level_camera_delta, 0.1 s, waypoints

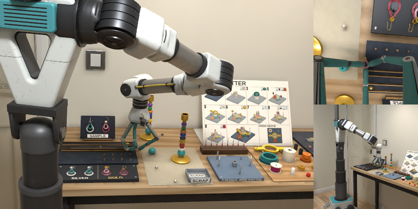R -35 709 1394, -2 100 -2, -96 -1 30, 14, tips 0 -13 166, 12 8 167, -11 6 167. Base. Camera 720, 2 33 94, 100 -7 0

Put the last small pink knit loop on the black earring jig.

R494502468503426502486t500503499i495497497m504497498 B500500500
